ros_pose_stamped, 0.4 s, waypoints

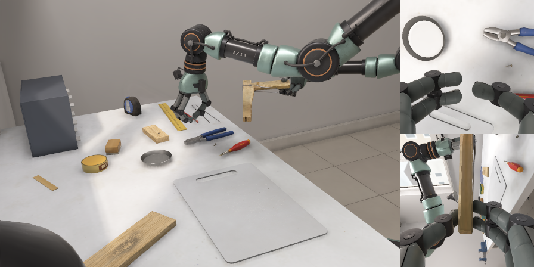R 446 11 914, 21 98 0, -1 1 -100, 9, tips 0 -14 145, 12 12 146, -12 11 146. L 650 293 874, 15 -2 -99, -44 -90 -5, 10, tips 0 14 129, 12 -14 131, -12 -13 131. Camera 149 1296 1302, 39 -83 -39, -91 -41 -6
right_pose: {position: {x: 0.4457, y: 0.0112, z: 0.9135}, orientation: {x: -0.701, y: 0.080, z: -0.073, w: 0.705}}
right_gripper: {position: 0.0089}
right_thumb: {thumb_x: 0.0000, thumb_y: -0.0142, thumb_z: 0.1447}
right_index: {index_x: 0.0115, index_y: 0.0121, index_z: 0.1461}
right_middle: {middle_x: -0.0115, middle_y: 0.0114, middle_z: 0.1461}
left_pose: {position: {x: 0.6499, y: 0.2927, z: 0.8742}, orientation: {x: -0.972, y: 0.225, z: -0.073, w: 0.009}}
left_gripper: {position: 0.0105}
left_thumb: {thumb_x: 0.0000, thumb_y: 0.0141, thumb_z: 0.1295}
left_index: {index_x: 0.0115, index_y: -0.0136, index_z: 0.1308}
left_middle: {middle_x: -0.0115, middle_y: -0.0133, middle_z: 0.1306}

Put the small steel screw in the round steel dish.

right_pose: {position: {x: 0.4397, y: 0.0082, z: 0.9182}, orientation: {x: -0.698, y: 0.078, z: -0.073, w: 0.708}}
right_gripper: {position: 0.0000}
right_thumb: {thumb_x: 0.0000, thumb_y: 0.0105, thumb_z: 0.1308}
right_index: {index_x: 0.0115, index_y: -0.0062, index_z: 0.1381}
right_middle: {middle_x: -0.0115, middle_y: -0.0058, middle_z: 0.1389}
left_pose: {position: {x: 0.6218, y: 0.2304, z: 0.8811}, orientation: {x: -0.892, y: 0.452, z: -0.019, w: 0.004}}
left_gripper: {position: 0.0102}
left_thumb: {thumb_x: 0.0000, thumb_y: 0.0139, thumb_z: 0.1294}
left_index: {index_x: 0.0115, index_y: -0.0133, index_z: 0.1309}
left_middle: {middle_x: -0.0115, middle_y: -0.0131, middle_z: 0.1304}
